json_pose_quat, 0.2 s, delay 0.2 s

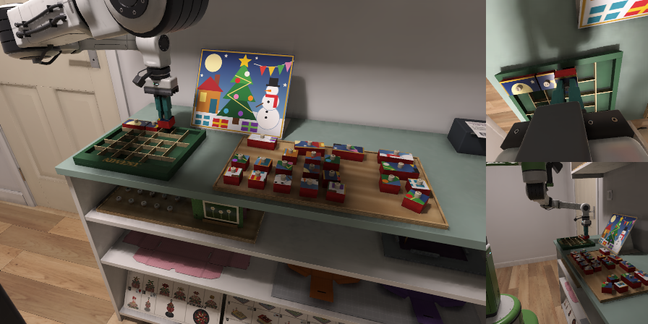R 730 259 83, 0 0 -100, 0 -100 0, 12. Base. Camera -86 -238 467, 82 23 -52, 27 -96 0
{"arm": {"position": [0.730, 0.259, 0.083], "rotation": [0.000, -1.000, 0.002, -0.001], "gripper": 0.012}, "base": [0.000, 0.000, 0.000]}

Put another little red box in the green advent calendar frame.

{"arm": {"position": [0.729, 0.259, 0.080], "rotation": [-0.002, -1.000, -0.003, 0.027], "gripper": 0.000}}
